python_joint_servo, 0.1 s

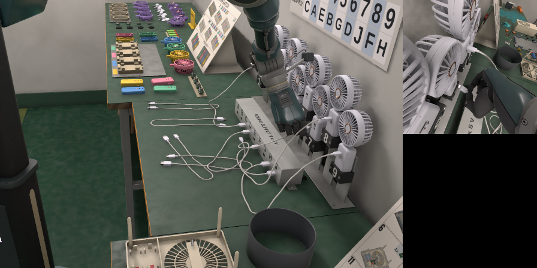R joints 46 86 -95 81 -119 63 0, 265 -672 920, 29 -30 -91, -90 -40 -16, 0, tips 17 38 107, 19 52 109, 7 45 62, -10 43 56, -22 42 50. Torso joints 879. Base. Camera -738 -602 1470, 85 17 -51, 22 -97 4
arm.servo_j([0.803, 1.505, -1.655, 1.408, -2.083, 1.100, 0.005])
arm.gripper.move(0.000)
arm.move_thumb(0.017, 0.038, 0.107)
arm.move_index(0.019, 0.052, 0.109)
arm.move_middle(0.007, 0.045, 0.062)
arm.move_ring(-0.010, 0.043, 0.056)
arm.move_little(-0.022, 0.042, 0.050)
torso.move(0.879)
base.move(0.000, 0.000, 0.000)

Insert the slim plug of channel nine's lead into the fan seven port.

arm.servo_j([0.803, 1.504, -1.652, 1.393, -2.079, 1.085, -0.013])
arm.move_thumb(0.018, 0.046, 0.103)
arm.move_index(0.021, 0.043, 0.103)
arm.move_ring(-0.011, 0.043, 0.055)
arm.move_little(-0.021, 0.042, 0.050)
